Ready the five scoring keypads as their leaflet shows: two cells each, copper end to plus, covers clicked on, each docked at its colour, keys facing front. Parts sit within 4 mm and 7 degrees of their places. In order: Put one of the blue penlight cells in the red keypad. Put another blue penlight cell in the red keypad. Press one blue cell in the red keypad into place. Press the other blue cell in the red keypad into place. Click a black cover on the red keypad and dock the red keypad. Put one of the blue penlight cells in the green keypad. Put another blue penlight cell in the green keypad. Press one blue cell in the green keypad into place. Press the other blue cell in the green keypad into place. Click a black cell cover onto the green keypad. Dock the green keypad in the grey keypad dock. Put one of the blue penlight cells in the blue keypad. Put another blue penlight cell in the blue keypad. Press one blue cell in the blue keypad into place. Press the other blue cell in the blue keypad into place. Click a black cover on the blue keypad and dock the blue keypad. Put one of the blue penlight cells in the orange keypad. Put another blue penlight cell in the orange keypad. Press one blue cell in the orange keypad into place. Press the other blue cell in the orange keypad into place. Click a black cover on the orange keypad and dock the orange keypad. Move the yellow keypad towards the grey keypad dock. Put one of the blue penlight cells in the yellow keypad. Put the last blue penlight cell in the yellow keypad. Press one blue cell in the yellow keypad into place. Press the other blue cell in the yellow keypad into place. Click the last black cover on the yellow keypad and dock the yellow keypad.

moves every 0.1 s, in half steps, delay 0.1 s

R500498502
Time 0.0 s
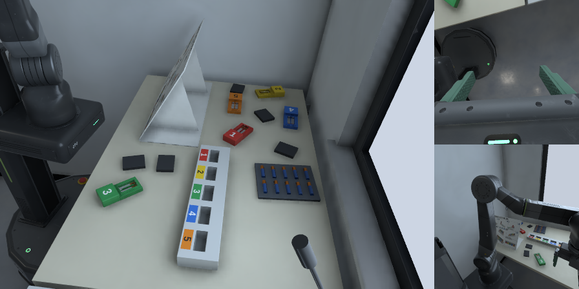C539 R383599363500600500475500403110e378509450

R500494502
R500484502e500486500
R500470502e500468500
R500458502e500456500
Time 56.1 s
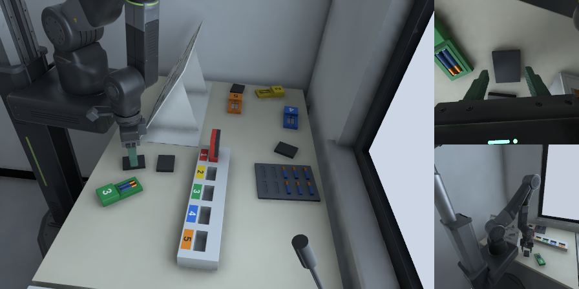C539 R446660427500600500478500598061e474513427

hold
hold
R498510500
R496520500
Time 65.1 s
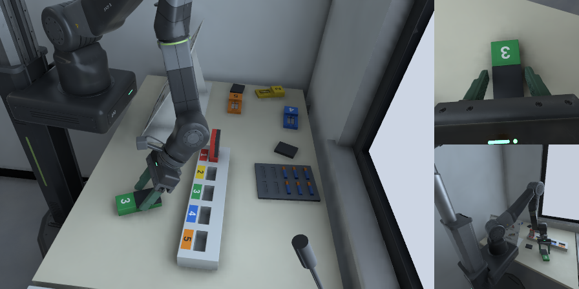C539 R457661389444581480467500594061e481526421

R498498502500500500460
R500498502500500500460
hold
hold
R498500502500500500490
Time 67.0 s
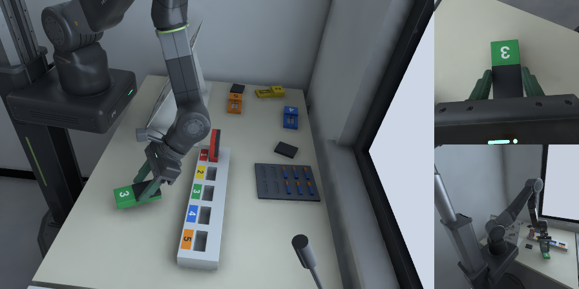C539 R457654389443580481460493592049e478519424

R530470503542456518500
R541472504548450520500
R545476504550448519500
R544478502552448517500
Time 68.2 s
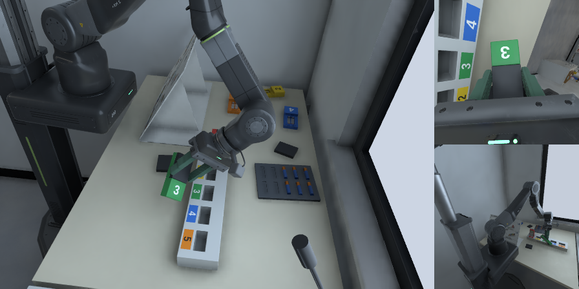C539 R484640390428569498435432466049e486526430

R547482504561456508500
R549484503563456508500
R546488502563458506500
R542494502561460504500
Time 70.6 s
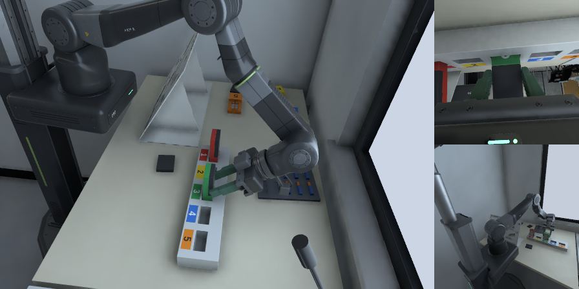C539 R503649391420559509488500401049e498551428

hold
R500498502500500500510
R500498502500500500509
hold
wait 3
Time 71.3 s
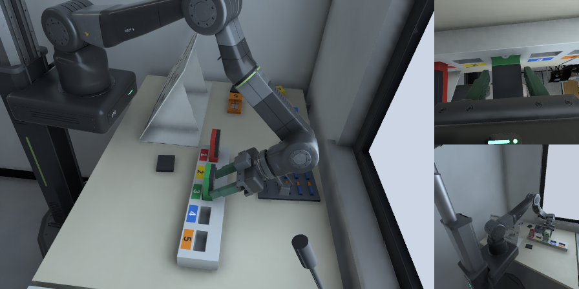C539 R503649391420559509488500401058e498551428

R502492500500500498500
R512478499499500494500
R524466498499500488500
R530456499498500482500
R524464500498500484500
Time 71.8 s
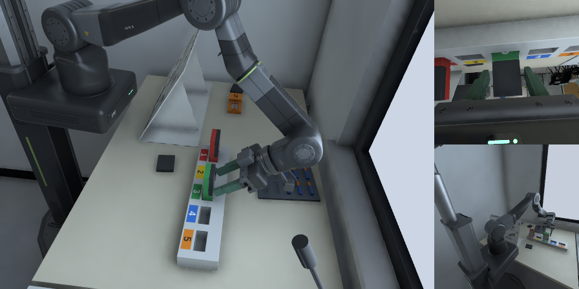C539 R506645391423563509488500401058e497548429

R512480501
R502496502500500498500
hold
R498498500
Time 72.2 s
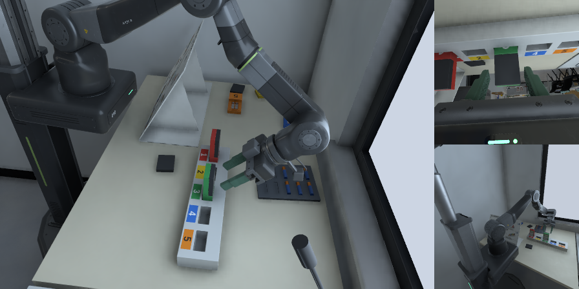C539 R509641390427568509488500401058e496543430

R500492502496504496462
R507484505489510493500
R519484514481518488500
R535494525474524484500
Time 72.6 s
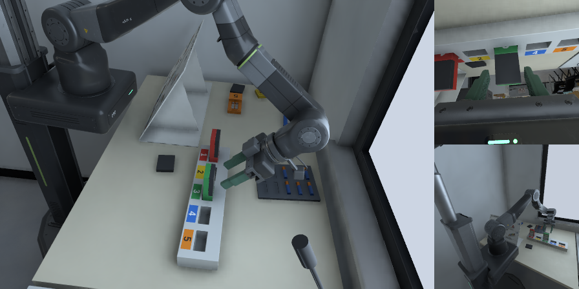C539 R510639391429570509485497401058e495540431

R550506535468532479500
R562518542465540475500
R569524546465546473500
R569526546467550473500
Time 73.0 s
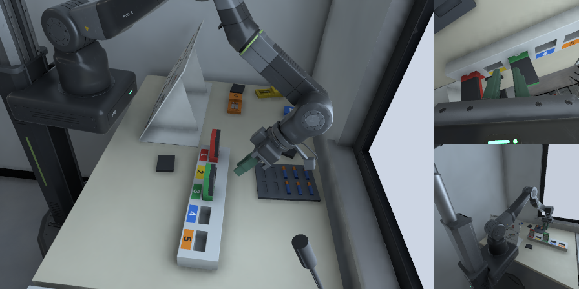C539 R520641397442581507461480410020e495536436

R569526546469550471500
R571526546471552471500
R571526546475554470500
R571526546479554470500
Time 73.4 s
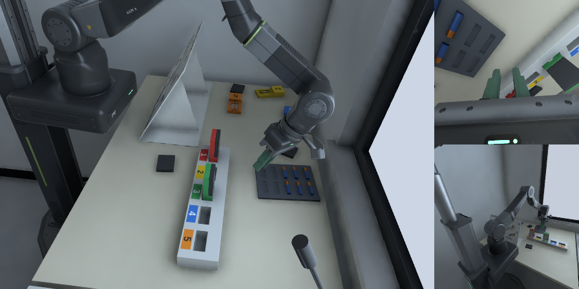C539 R535647407462592504427473437020e497534443

R566526542483554469500
R562530540485554469500
R551532531489550471500
R538534524492542477500
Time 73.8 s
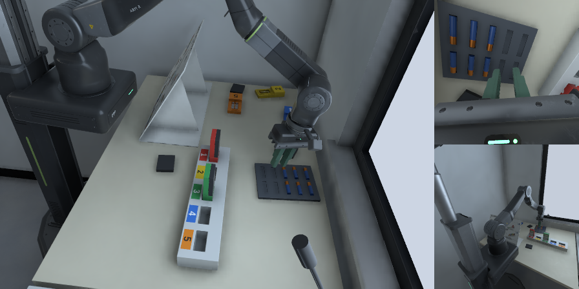C539 R550653416484599502404485475020e498534448

R523530514494534480500
R511524507499524486500
R504512502499514492500
R500504500500506496500
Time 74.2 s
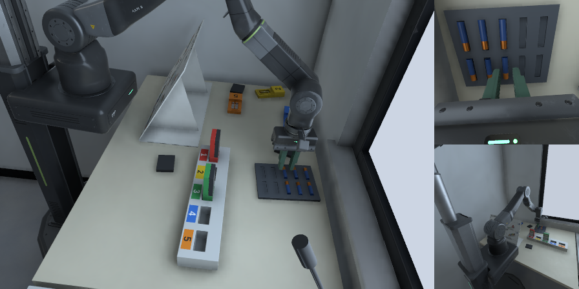C539 R556660419498600500400498501020e500535450

R498500502
hold
hold
R498508500
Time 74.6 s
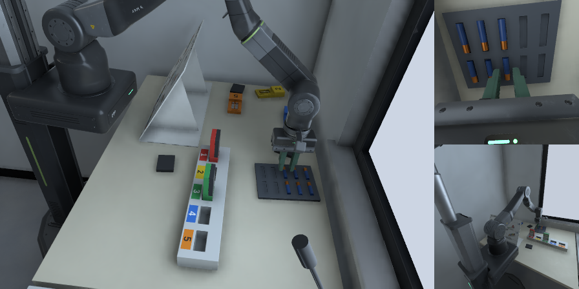C539 R556660420500600500400500503020e500535450

R498516500
R498518500
R498514500
R498508500
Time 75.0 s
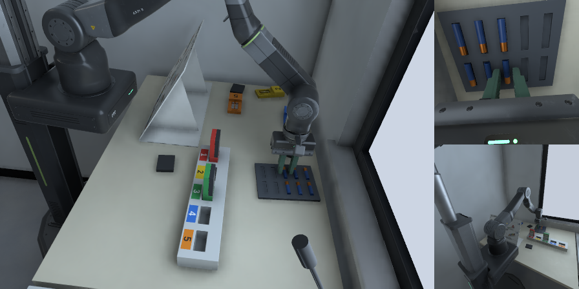C539 R556664419500600500400500503020e500537450

hold
hold
hold
R498498502500500500480
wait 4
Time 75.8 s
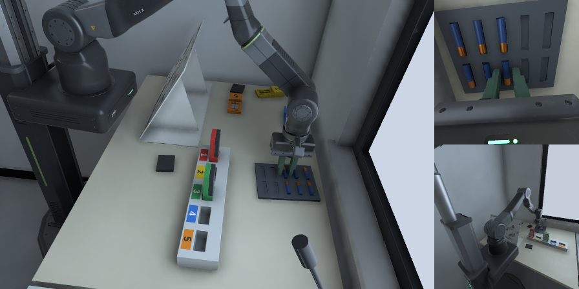C539 R556664420500600500400500503019e501538450

hold
R500492500
R500482500
R498470502500492500500
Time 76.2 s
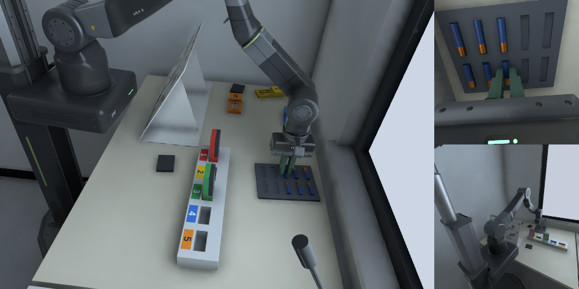C539 R556664420500600500400500503009e501538450

R499464506500480500500
R504464518500466500500
R509466533500452500500
R513470549500438500500
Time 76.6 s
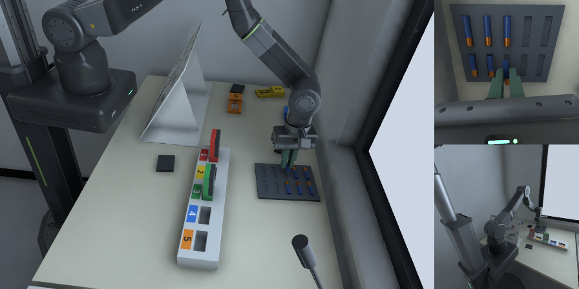C539 R557657421500600500401500489009e499533452

R516476559500428500500
R518484565500422500500
R518492567500420500500
R516496567500420500500
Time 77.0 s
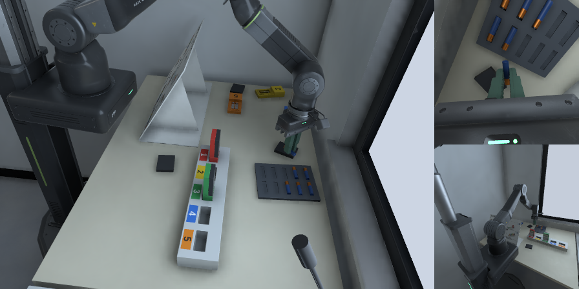C539 R560653433500600500419500442009e499530459

R516498567502422500500
R518498567502422498500
R518498567500420498500
R516498567500420500500
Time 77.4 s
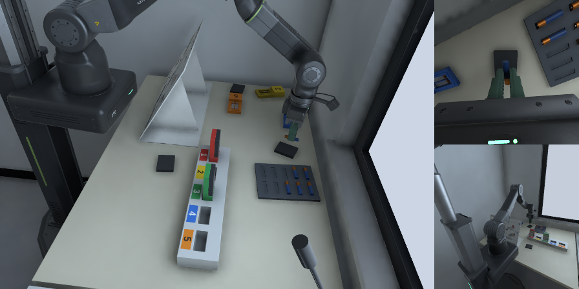C539 R565652447500600500465500406009e500530468

R516500567500420500500
R518500567500420500500
R518498567500420500500
R516498567500420500500
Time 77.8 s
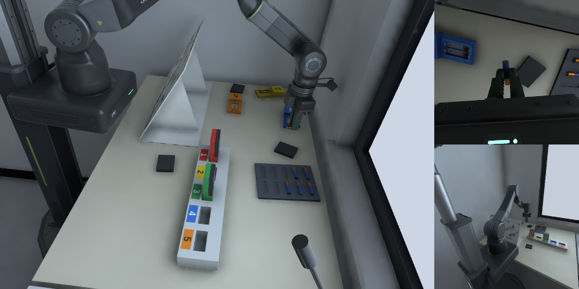C539 R569652461500600500524500403009e501532476

R516498565502420498500
R516502563502420498500
R518508559500422500500
R513514549500428500500
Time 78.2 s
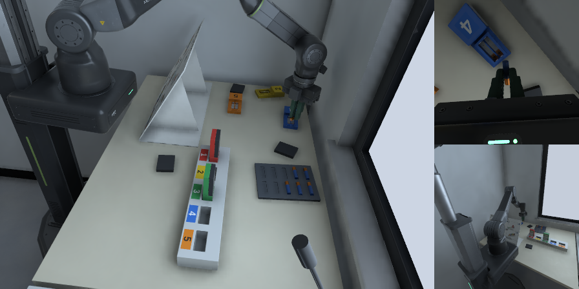C539 R573653476500600500574500433009e502534484

R510520537500440500500
R504520522500454498500
R501518510500466498500
R498512502502480500500
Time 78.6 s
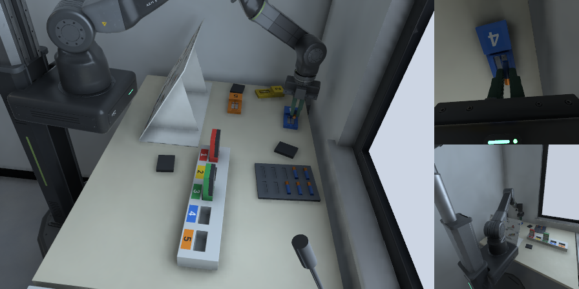C539 R575657484500600500596500472009e503539489

R498504500500492500500
R498500498500498500500
R498498498
hold
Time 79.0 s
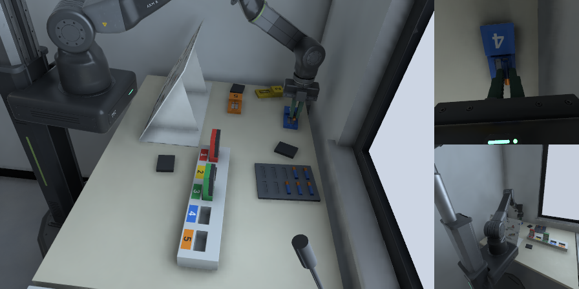C539 R575659485500600500598500482009e504541490

R498502498
R496510498
R496514498
R498514498
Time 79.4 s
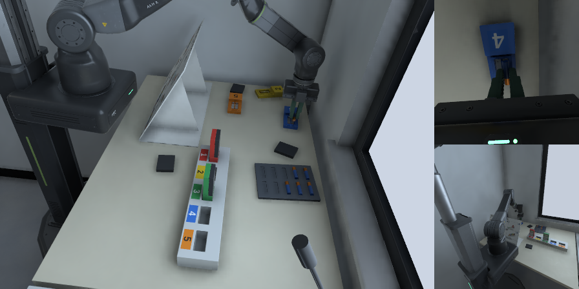C539 R575660484500600500598500482009e504541490

R498508500
R498504500
hold
hold
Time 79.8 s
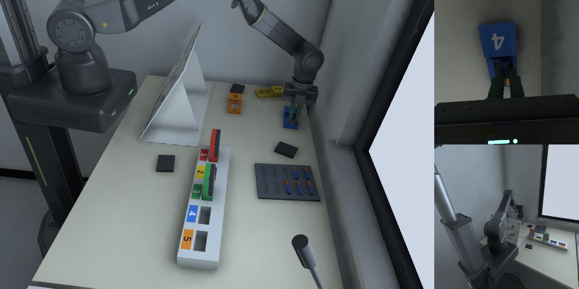C539 R575662485500600500598500482009e505543490

R498502498
R498502496
hold
hold
hold
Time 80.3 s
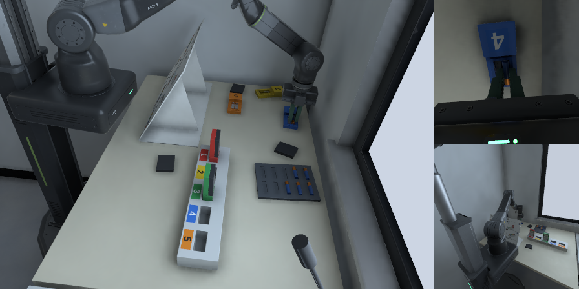C539 R575662484500600500598500482009e505543490

hold
hold
hold
R498498498
hold
hold
hold
R498498498500500500511
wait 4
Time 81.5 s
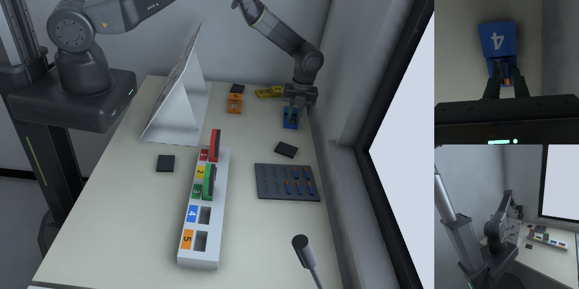C539 R575662484500600500598500482020e505543489

hold
R498492498
R498480498
R497468490
R494462476500498500500
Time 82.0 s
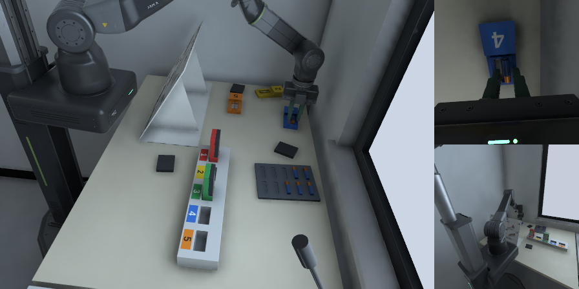C539 R575660484500600500598500482020e504542489

R489466453500496500500
R487478429500494500500
R483490409500494500500
R480496397500494500500
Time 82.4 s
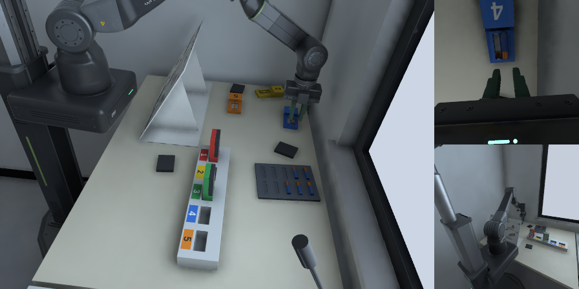C539 R573654472500600500599500485020e503536484

R480498391500494500500
R482498391500494500500
R482498391500494500500
R482498391498494500500
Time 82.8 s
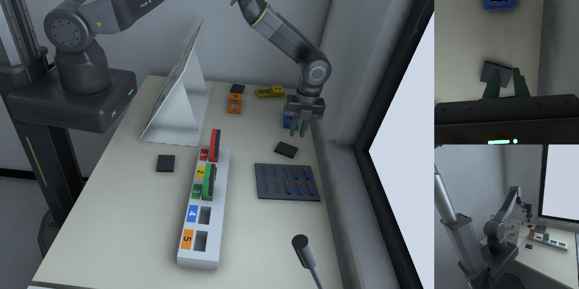C539 R569654449500600501599500489020e502535471

R482500395498492500500
R483502401500492500500
R484508415500494500500
R486518433500496500500
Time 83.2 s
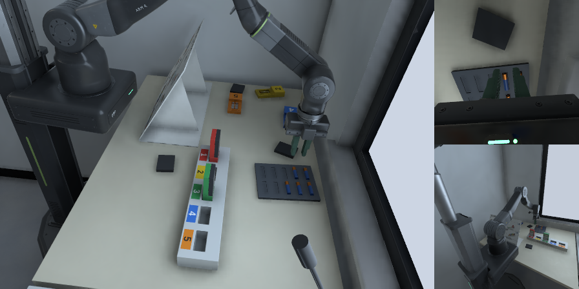C539 R566655427500600501600500495020e501536457

R490524457
R494524476498498498500
R497518492
R498508500500498500500
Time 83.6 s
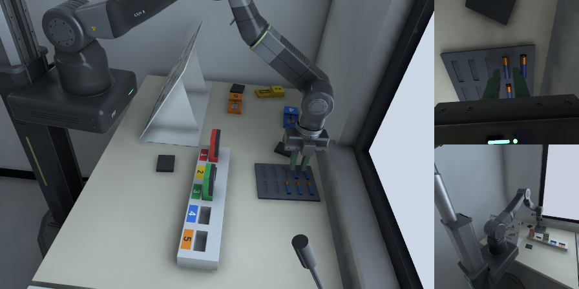C539 R564660419500600500600500497020e502539451

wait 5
R500498502
hold
hold
hold
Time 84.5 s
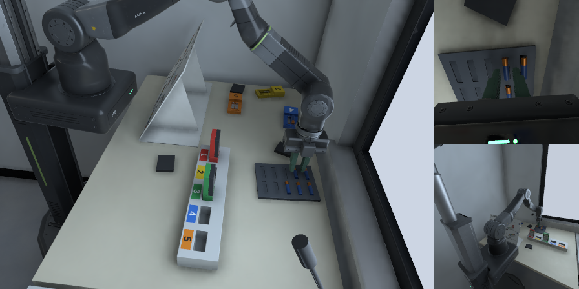C539 R565660419500600500600500497020e502541451

R496506502
R496514504
R496518504
R498516502
hold
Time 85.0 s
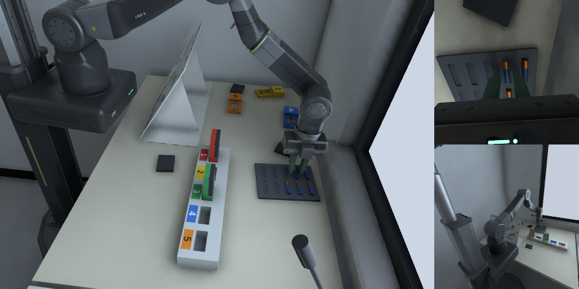C539 R564663420500600500600500497020e503542451

hold
hold
hold
R498500500500502500480
hold
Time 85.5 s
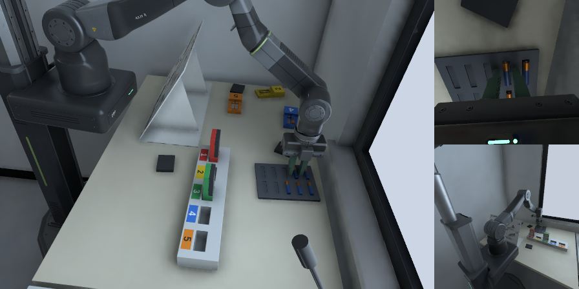C539 R564664420500600500600500497020e503543451

hold
hold
hold
hold
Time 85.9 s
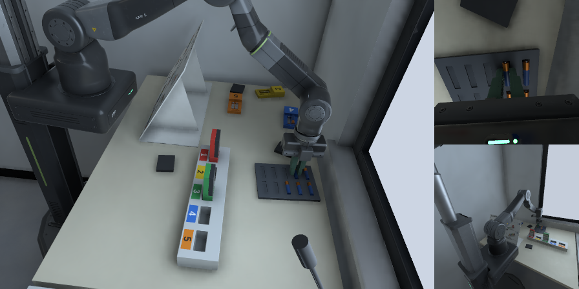C539 R564664420500600500600500496009e503543451

R498496500
R498486500
R498474502
R498468504500512500500
R499468510500528500500
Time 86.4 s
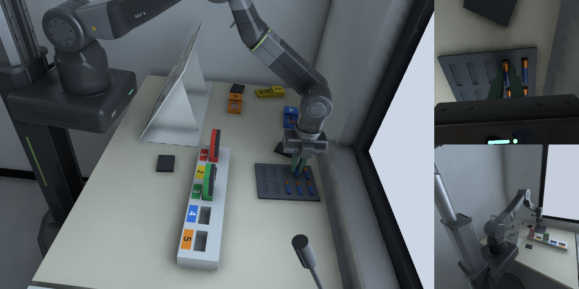C539 R564661420500600500600500495009e502541451

R502466522500542500500
R503466536500554500500
R505472548498568500500
R503480556500576500500
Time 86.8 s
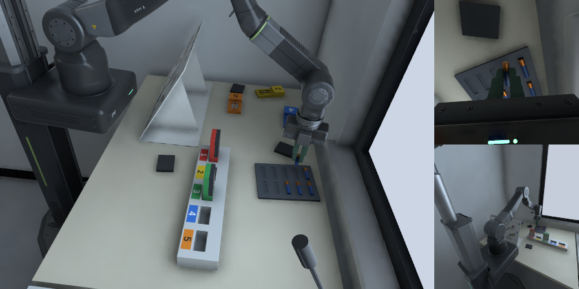C539 R565654425500600500592500462009e501536454

R504488560500580500500
R506490562500580500500
R506496562500580500500
R506498562502580500500
